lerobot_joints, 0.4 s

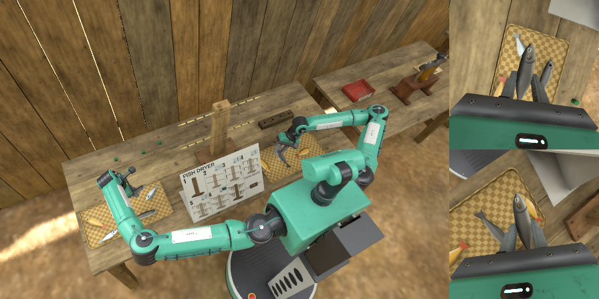R joints 89 59 -102 126 -89 59 -92, 449 -169 124, 0 39 -92, 39 85 36, 28. L joints 100 75 -115 72 -60 79 -94, 550 601 126, 1 -38 -92, -100 -9 3, 28. Torso joints 592. Base. Camera -148 596 1481, 45 -31 -84, -47 -88 8
{"right_j1.pos": 89.0, "right_j2.pos": 58.8, "right_j3.pos": -101.9, "right_j4.pos": 126.5, "right_j5.pos": -88.7, "right_j6.pos": 58.9, "right_j7.pos": -92.1, "right_grip.pos": 26, "left_j1.pos": 100.5, "left_j2.pos": 75.4, "left_j3.pos": -115.3, "left_j4.pos": 72.4, "left_j5.pos": -59.8, "left_j6.pos": 78.7, "left_j7.pos": -94.1, "left_grip.pos": 26, "t1.pos": 591.7, "forward.pos": 0.0, "left.pos": 0.0, "turn_left.pos": 0.0}

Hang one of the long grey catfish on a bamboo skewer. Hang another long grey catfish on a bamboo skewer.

{"right_j1.pos": 87.2, "right_j2.pos": 62.5, "right_j3.pos": -96.1, "right_j4.pos": 121.6, "right_j5.pos": -74.1, "right_j6.pos": 53.2, "right_j7.pos": -93.0, "right_grip.pos": 24, "left_j1.pos": 99.0, "left_j2.pos": 74.1, "left_j3.pos": -111.0, "left_j4.pos": 70.3, "left_j5.pos": -47.3, "left_j6.pos": 83.8, "left_j7.pos": -96.0, "left_grip.pos": 24, "t1.pos": 591.7, "forward.pos": -0.1, "left.pos": 0.0, "turn_left.pos": 0.0}
